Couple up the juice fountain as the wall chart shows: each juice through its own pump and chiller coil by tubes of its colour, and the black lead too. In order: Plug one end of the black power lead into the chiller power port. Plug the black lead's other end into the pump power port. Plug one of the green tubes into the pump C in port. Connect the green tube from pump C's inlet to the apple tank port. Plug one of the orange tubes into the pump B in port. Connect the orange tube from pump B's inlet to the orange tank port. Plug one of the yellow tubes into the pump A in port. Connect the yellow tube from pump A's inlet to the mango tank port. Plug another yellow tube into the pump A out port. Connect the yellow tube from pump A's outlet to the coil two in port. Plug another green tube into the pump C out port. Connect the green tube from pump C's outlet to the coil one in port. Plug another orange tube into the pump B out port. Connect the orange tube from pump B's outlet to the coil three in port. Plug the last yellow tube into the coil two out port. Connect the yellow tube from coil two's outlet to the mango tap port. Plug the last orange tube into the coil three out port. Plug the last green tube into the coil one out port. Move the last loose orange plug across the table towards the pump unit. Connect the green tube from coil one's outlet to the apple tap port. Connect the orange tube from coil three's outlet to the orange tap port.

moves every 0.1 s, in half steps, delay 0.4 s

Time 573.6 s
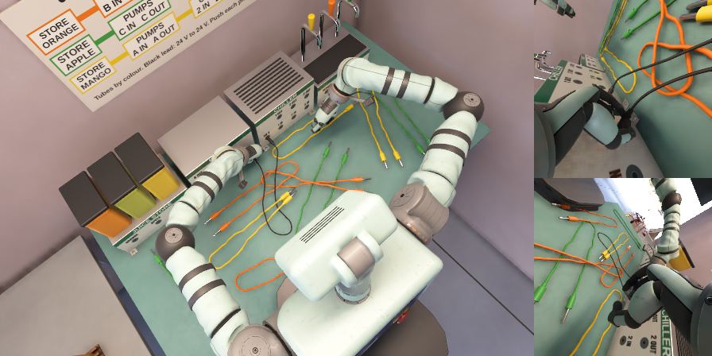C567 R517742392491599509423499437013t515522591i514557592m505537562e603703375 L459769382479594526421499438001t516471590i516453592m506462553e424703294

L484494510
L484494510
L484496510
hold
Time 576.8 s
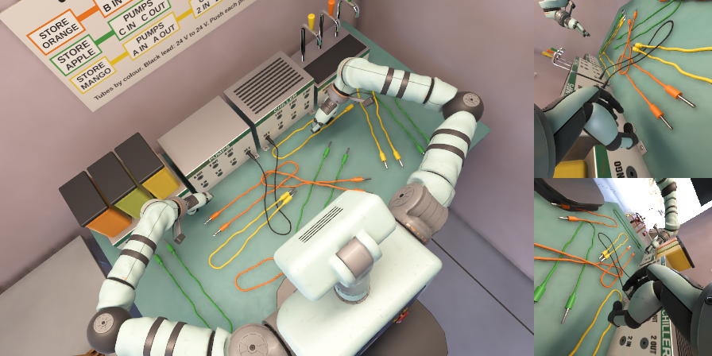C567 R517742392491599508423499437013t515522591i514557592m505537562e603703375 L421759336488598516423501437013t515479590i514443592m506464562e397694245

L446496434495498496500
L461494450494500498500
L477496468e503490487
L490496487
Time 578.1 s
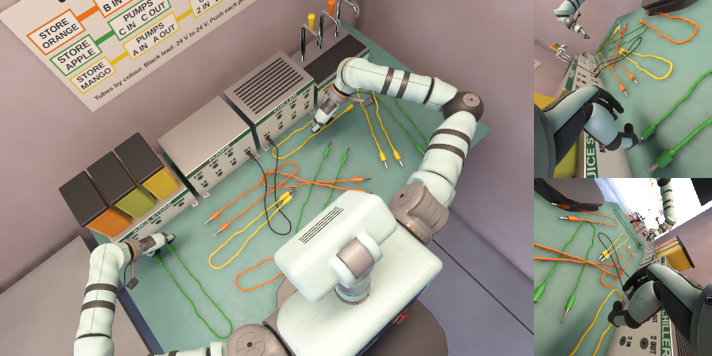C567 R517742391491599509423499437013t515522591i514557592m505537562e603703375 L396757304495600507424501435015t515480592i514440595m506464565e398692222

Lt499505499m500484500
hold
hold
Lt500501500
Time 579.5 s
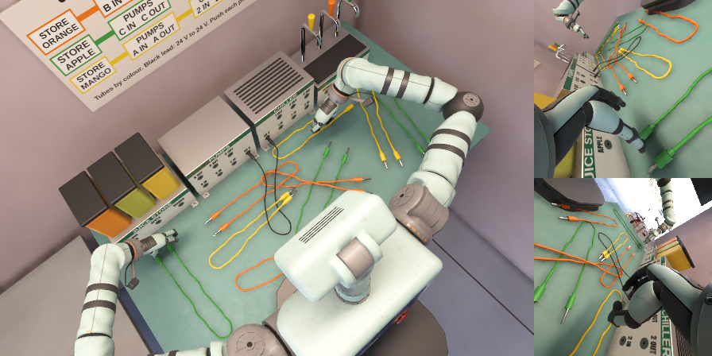C567 R517742391491599509423499437013t515522591i514557592m505537562e603703375 L396758305495600507424501435064t513499605i517424606m503422605e398692222

L501514498t500490500i500510500m500507500
L501514498t500489500i500505500m500505500
L501512498t500489500i500503500m500503500
L501512498498498499500t500497499i500504499
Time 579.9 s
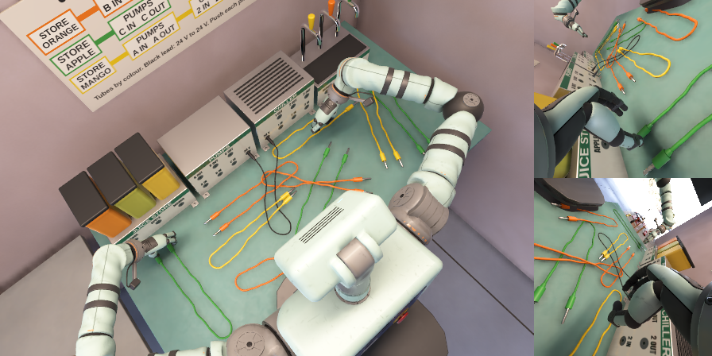C567 R517742391491599509423499437013t515522591i514557592m505537562e603703375 L396760304495600507424501435045t513494605i517436605m503437605e398693222

L501510498t501487497i500511497m500506498
L501506498500500500500t500496500i501500500m500501500
L501504498t501492498i500503499m500503499
L501504498t501483495i500508497m500505498
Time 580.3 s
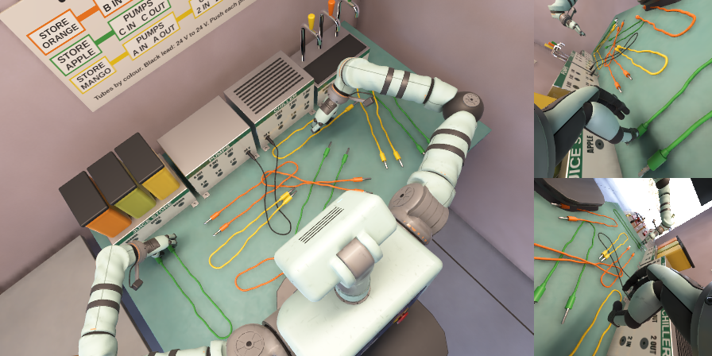C567 R517742391491599509423499437013t515522591i514557592m505537562e603703375 L396764304495600507424501435025t513481605i517444605m503443605e398695223

L501504498t500502501i500497501m500498501
L501502498
L501500498t499510503
hold
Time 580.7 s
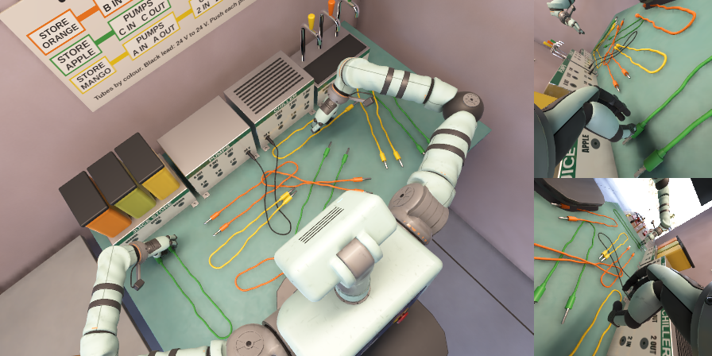C567 R517742391491599509423499437013t515522591i514557592m505537562e603703375 L396766304495600507424501435013t513473603i518449604m503447604e397696223

hold
L503506500
L503516500
L501526498503500500500
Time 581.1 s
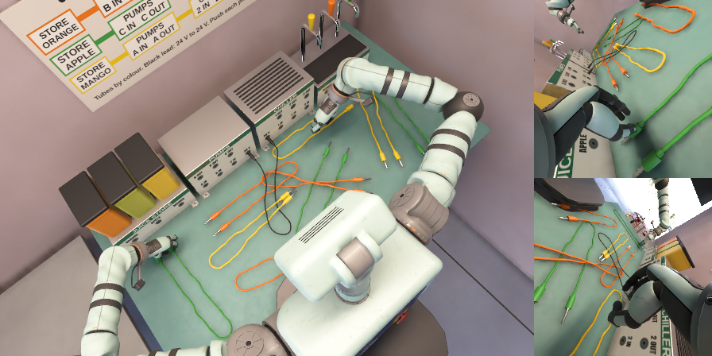C567 R517742391491599509423499437013t515522591i514557592m505537562e603703375 L396767304495600507424501435018t513475604i518446605m503445606e397697224

L501532498
L501526498
L501516498
L501506498
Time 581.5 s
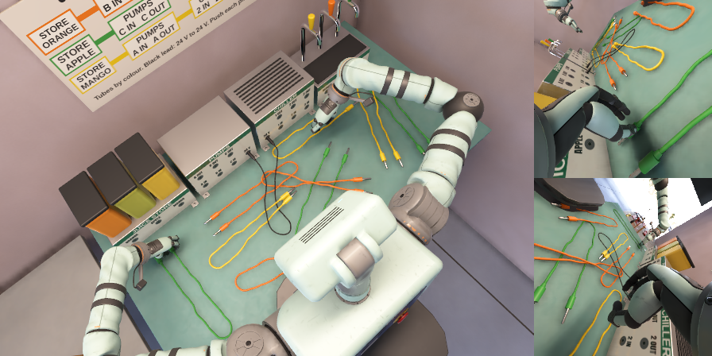C567 R517742391491599509423499437013t515522591i514557592m505537562e603703375 L396770305495600507424501435019t513476604i518445605m503444606e397698224

hold
hold
Lt500495500i500505500m500506500
hold
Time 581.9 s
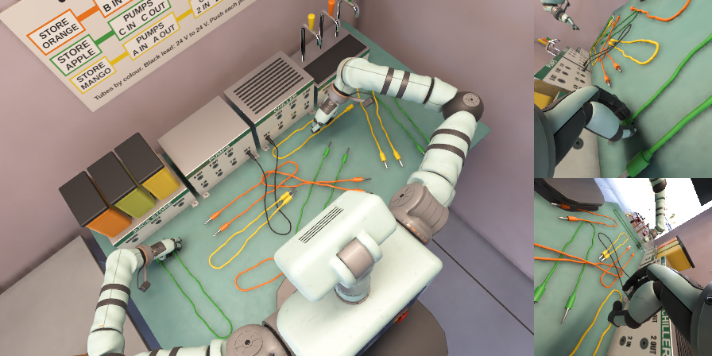C567 R517742391491599509423499437013t515522591i514557592m505537562e603703375 L396775305496600508424502435019t513476604i518445605m503444606e397702225

Lt500494500i500505500m500506500
Lt500499500i500506500m500502499
Li500506500m500501499
Li500506500
Lt500497499m500502499
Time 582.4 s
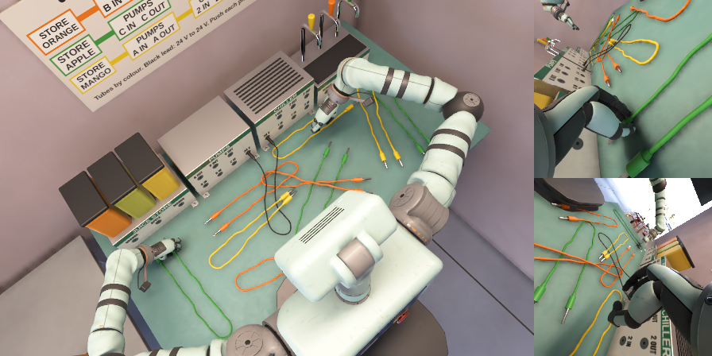C567 R517742391491599509423499437013t515522591i514557592m505537562e603703375 L396775305495600508424502435012t513473605i518449606m503449606e397702225

Lt501490497i499505497m500504498
Lt502483495i499508496m500506498
Lt502480493i499512494m501507497
Lt501487496i500508497m501505499
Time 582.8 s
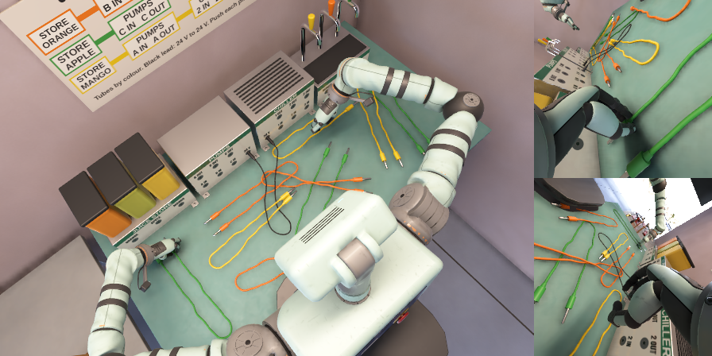C567 R517742392491599509423499437013t515522591i514557592m505537562e603703375 L396775305495600508424502435010t513474605i518454606m503449606e397702225

Lt501486495i499510496m501506498
Lt501484494i499511495m500507497
Lt501482493i499512495m500508497
Lt501485494i499511495m500507497
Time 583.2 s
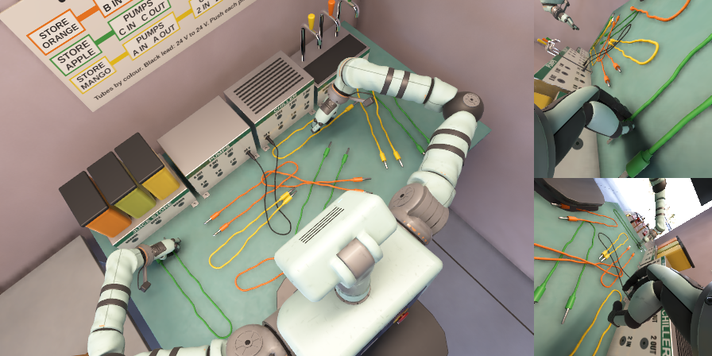C567 R517742391491599509423499437013t515522591i514557592m505537562e603703375 L396775305495600508424502435005t513470604i518455605m503450605e397702225

Lt501487495i499509496m500506498
L501492498t501485494i498510495m500507497
L501480498t501486495i499509496m500506497e500482500
L503456500t501487496i499509497m500506498
L506430499
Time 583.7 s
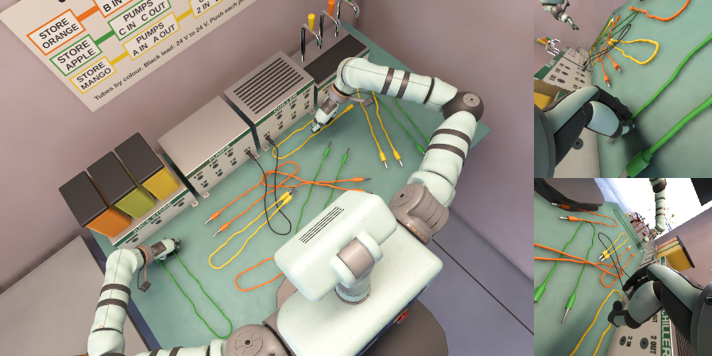C567 R517742391491599509423499437013t515522591i514557592m505537562e603703375 L396775305495600508424502435005t513470604i519455605m504450605e397702225

L525420498500502500500
L557428498t501485494i499510495m501506497
L581442497502502501500t501482493i498512495m501507497
L592452496t501481493m501508497
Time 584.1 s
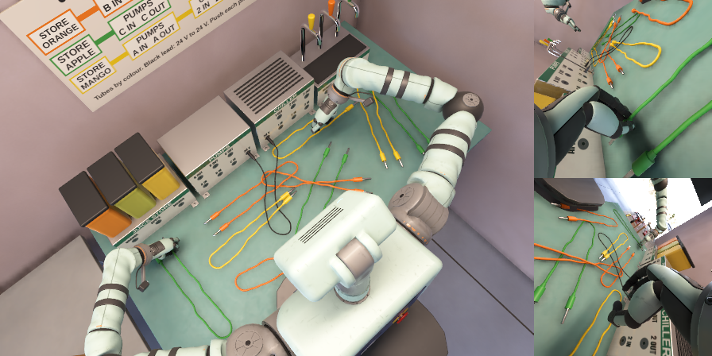C567 R517742391491599509423499437013t515522591i514557592m505537562e603703375 L396773305495600508424501435005t513470604i518454605m503450605e397698224

L599458497502502501500i499513495
L602460496503502500500
L601462498503502500500t502481492i499513494
L601462498e501476514
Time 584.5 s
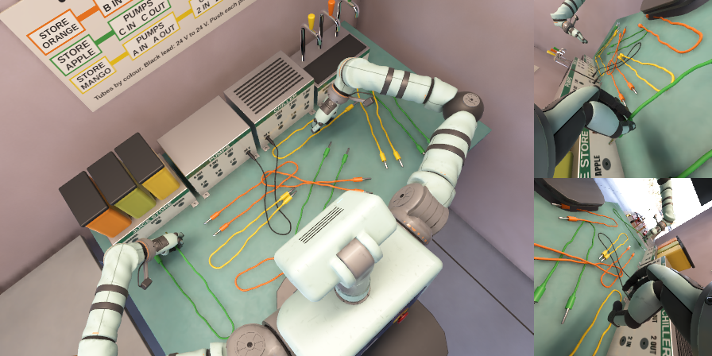C567 R517742391491599509423499437013t515522591i514557592m505537562e603703375 L407756304494599508423501436005t514470604i518455605m503451605e399690219

L599468512501504498500e495482537
L593478536503504500500e491488570
L576494558e489498598
L553512580500502500500
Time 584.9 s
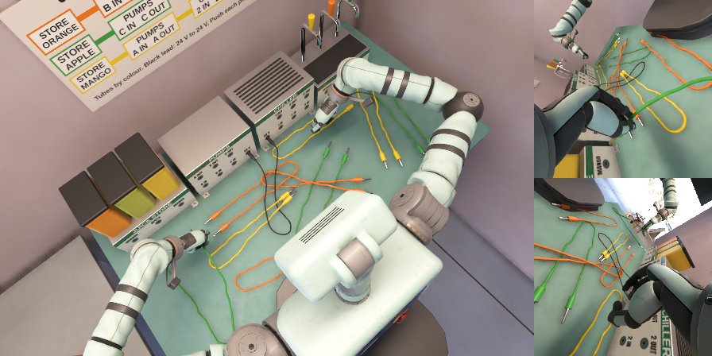C567 R517742391491599508423499437013t515522591i514557592m505537562e603703375 L426748304493599510423501436005t514470605i520456606m504451606e400685218

L533524592501504498500
L519528596
L513532597
L513532597502502501500
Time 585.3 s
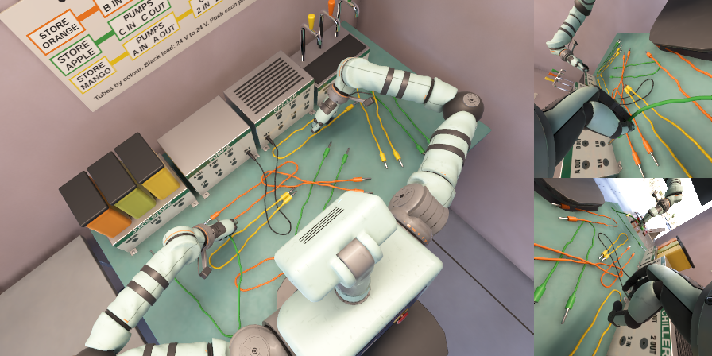C567 R517742391491599509423499437013t515522591i514557592m505537562e603703375 L449743312492599511422501438005t511470604i514455605m504451606e398682232

L513532597
L512534598
L508538590
L504546573504500501500
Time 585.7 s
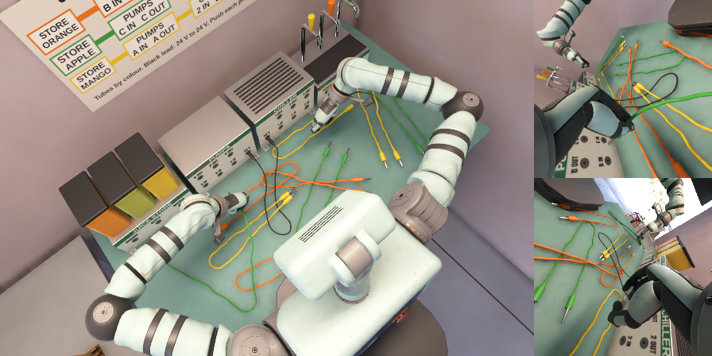C567 R517742392491599509423499437013t515522591i514557592m505537562e603703375 L454749333493599511420501439005t511470604i514455605m504451606e400688256

L500546550
L496536523503500500500
L495524506
hold
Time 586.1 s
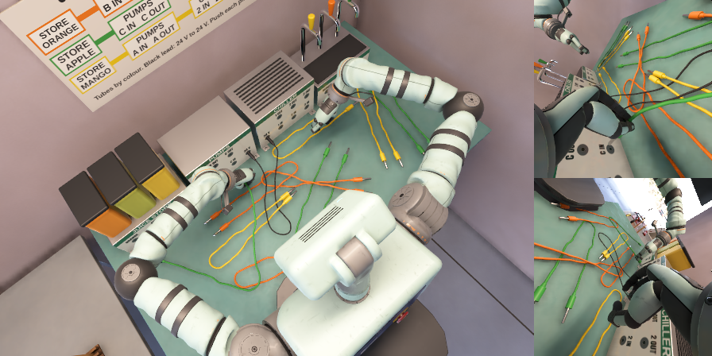C567 R517742392491599509423499437013t515522591i514557592m505537562e603703375 L457758355493599510420500440005t511470604i514455605m504451606e408698275

Lt502486495i502510496m500506497
L498498499502500501500
hold
hold
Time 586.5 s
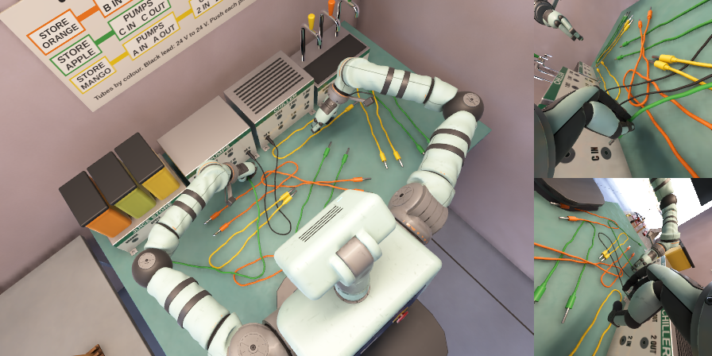C567 R517742392491599509423499437013t515522591i514557592m505537562e603703375 L457766362493599511419501441005t512470604i514455605m504451606e411705280

hold
hold
L499496494
hold
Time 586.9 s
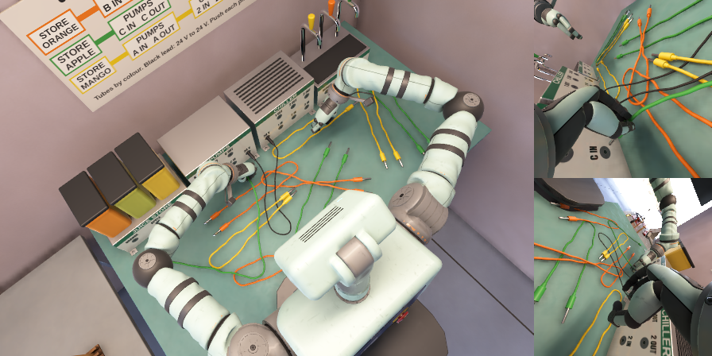C567 R517742392491599509423499437013t515522591i514557592m505537562e603703375 L457767362492599512419501441005t512471604i516455605m503451606e411705280

hold
hold
L497496503500494500500e503490503
L494494508502488501500
L491496511502490501500
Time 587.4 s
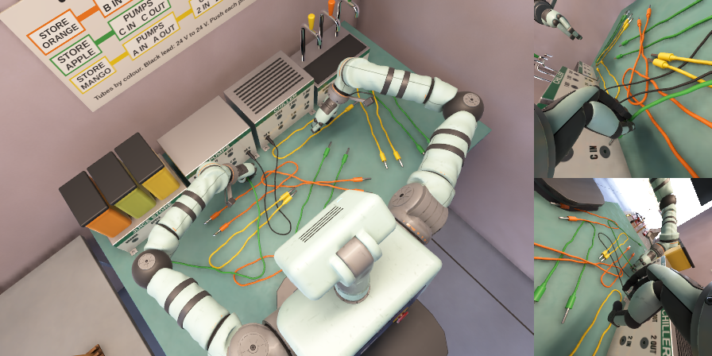C567 R517742392491599509423499437013t515522591i514557592m505537562e603703375 L457766362492599512419501441005t512471604i517455605m503451606e411705280

L487496513502494501500
L487496513
L490498512
L495498506t502484495
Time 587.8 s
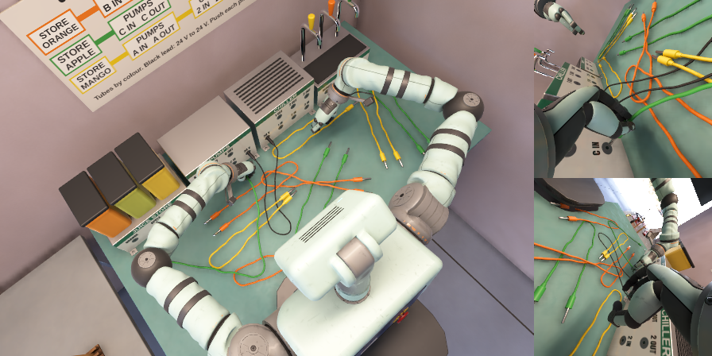C567 R517742392491599509423499437013t515522591i514557592m505537562e603703375 L456766363491599512422501437005t512471604i517455605m503451606e412703280

L497496500t502482494i500511495m500507497
Lt502481493i500513495
Lt502480492i500513494m501508497
Lt502478491i499515493m501509496
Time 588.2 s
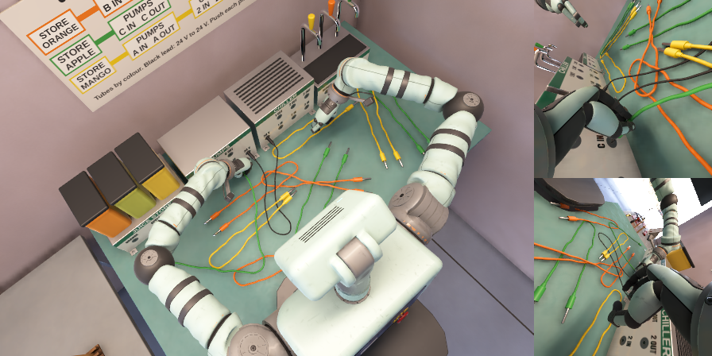C567 R517742392491599509423499437013t515522591i514557592m505537562e603703375 L453766366491599512424501435005t513471604i517455605m503451605e413704282

L497498500t504466482i498522488m501513494
L495498503t504465481i496522487m500513493
L491498505t503465480
L487498510t505462476i497526484m501515492
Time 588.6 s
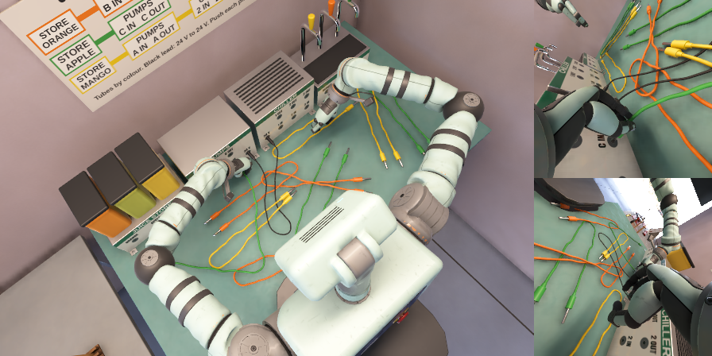C567 R517742392491599509423499437013t515522591i514557592m505537562e603703375 L453766366491599512424501435005t513470605i518455606m503451606e413704282

L487498513t506459473i497528482m502516491
L484496513
L482498516i497529482
L482500519m500517491
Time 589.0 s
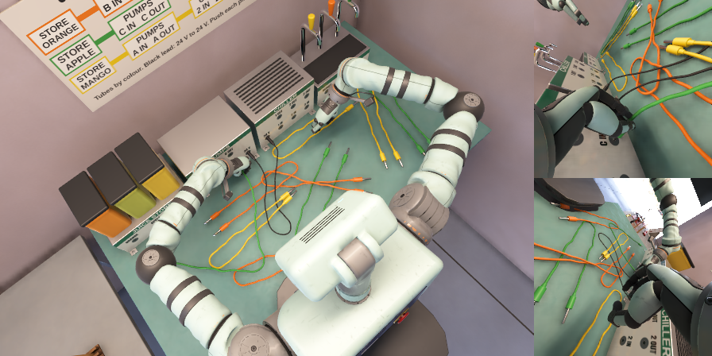C567 R517742391491599509423499437013t515522591i514557592m505537562e603703375 L452766368491599512424501435004t514470604i518455605m502452605e413705282

L487498513
hold
hold
hold
